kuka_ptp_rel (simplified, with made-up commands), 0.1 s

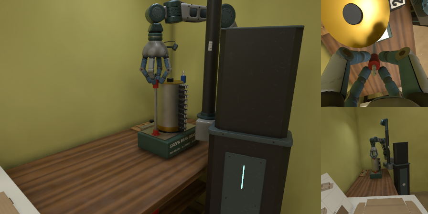R joints -26 -104 23 74 -1 84 -58, -65 395 339, 0 0 -100, -99 -16 0, 31, tips 0 -25 158, 25 0 158, 0 25 158, -24 0 157. Torso joints 578. Base. Camera -922 -41 478, 87 42 -26, 43 -90 0

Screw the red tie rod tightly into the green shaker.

PTP_REL {A1 -0.44, A2 0.44, A3 -0.39, A4 0.46, A5 -0.06, A6 -0.08, A7 -12.86}
